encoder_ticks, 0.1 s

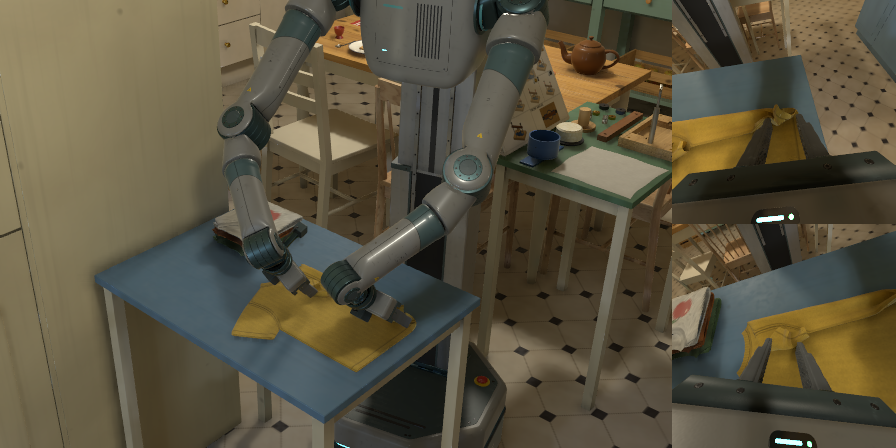R joints 50 12 -79 52 86 -100 73, 471 -102 845, -68 1 -73, 40 84 -36, 45. L joints 51 6 -79 40 75 -107 22, 486 137 838, -69 18 -70, 25 97 0, 45. Torso joints 931. Base. Camera 1986 737 1977, -78 -39 -49, -45 89 1
2620,2180,1146,2642,3022,905,2880,45,2626,2112,1155,2500,2904,826,2295,45,931,0,0,2048

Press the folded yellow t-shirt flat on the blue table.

2630,2178,1143,2641,3014,902,2857,45,2633,2110,1157,2498,2902,828,2294,45,931,0,0,2048
